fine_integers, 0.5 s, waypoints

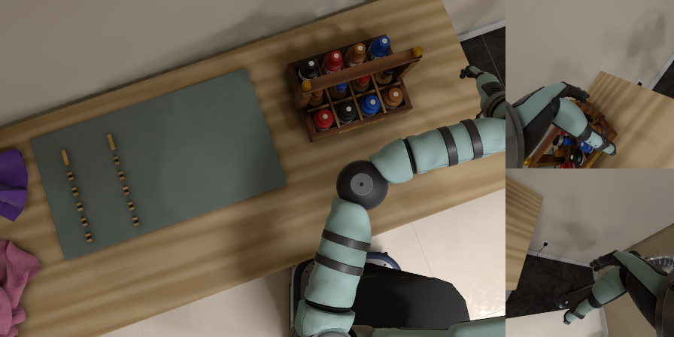R 418 -405 1052, 0 0 -100, 96 -30 0, 81, tips 13 -10 103, 18 89 104, 3 90 105. L 587 -100 1028, 0 0 -100, -99 -15 0, 81, tips 13 11 103, 18 -89 104, 4 -89 105. Base. Camera 315 356 1978, 12 0 -99, 1 -100 0
41839,-40544,105195,-25256,-18619,-5,8060,1262,-1035,10330,1783,8899,10428,339,8963,10528,58732,-9983,102805,23841,-20399,4,8060,1311,1067,10313,1764,-8931,10410,368,-8946,10545,0,0,0

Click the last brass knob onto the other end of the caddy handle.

done
